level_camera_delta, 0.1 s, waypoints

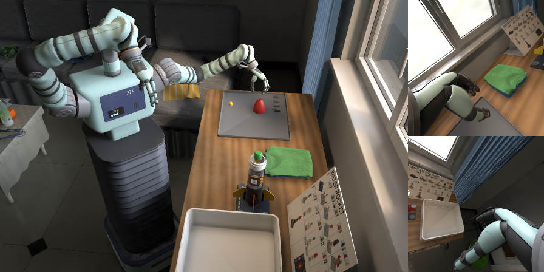R -190 597 936, 0 100 0, 54 0 -84, 81, tips 13 -10 103, 18 89 104, 3 90 105. L 252 950 1507, -11 96 -26, -93 0 38, 40, tips 12 -13 105, 18 -65 106, 4 -66 106. Base. Camera 1242, -1 63 77, 100 2 0

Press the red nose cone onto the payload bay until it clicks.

R500500500500500500500 L467472621523482493499t500500500m500500500 B501499500
